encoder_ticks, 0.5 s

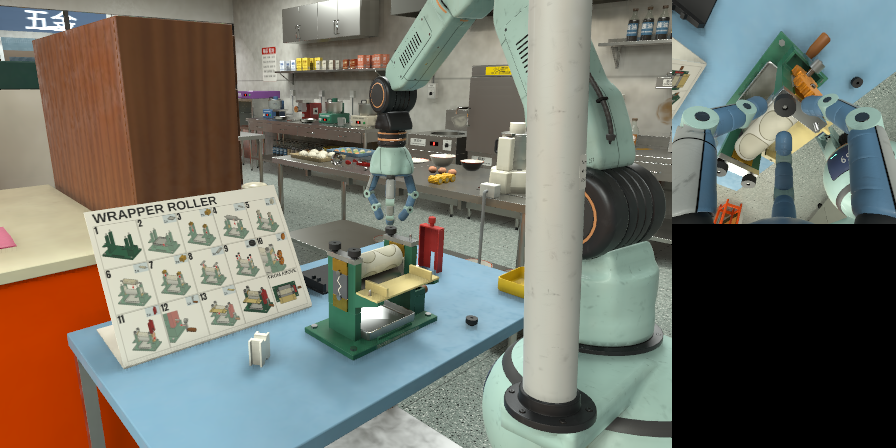R joints 11 17 108 1 50 156, 443 -84 224, -1 0 -100, -98 -22 1, 37, tips 0 -26 146, 23 14 147, -23 13 146. Torso joints 310. Base. Camera -286 672 501, 74 -61 -27, -64 -77 0
2170,2244,3278,2060,2619,3825,37,0,-26,146,23,14,147,-23,13,146,310,0,0,2048

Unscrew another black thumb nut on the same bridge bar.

2170,2259,3299,2060,2577,3824,37,0,-26,146,23,13,147,-23,14,146,310,0,0,2048
